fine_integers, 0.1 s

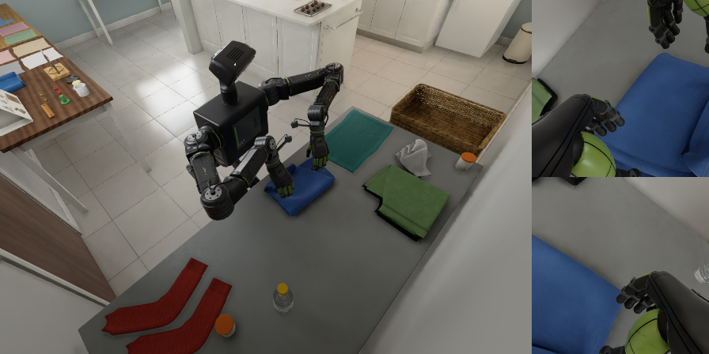R 344 -71 913, -17 9 -98, 96 -21 -18, 60, tips 15 9 124, 21 84 125, 4 84 125, -13 84 122, -28 87 109. L 362 115 912, -20 -2 -98, -81 56 16, 59, tips 15 -10 125, 21 -84 125, 4 -84 125, -13 -85 121, -28 -87 109. Base. Camera 766 -606 1822, -44 45 -78, 77 63 -6
34374,-7126,91339,-23126,-18539,1079,5961,1508,943,12427,2074,8390,12548,389,8420,12549,-1257,8403,12181,-2756,8672,10906,36168,11479,91221,13800,-26105,-1184,5913,1487,-981,12450,2106,-8382,12543,401,-8405,12544,-1270,-8470,12150,-2785,-8671,10950,0,0,0

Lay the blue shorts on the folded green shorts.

36603,-6903,91130,-24445,-17893,702,5942,1515,953,12429,2053,8419,12554,393,8414,12554,-1254,8421,12182,-2786,8615,10920,38376,12370,90995,14272,-26705,-769,5918,1490,-941,12449,2040,-8426,12515,399,-8444,12518,-1266,-8475,12145,-2804,-8592,10957,-3,15,0
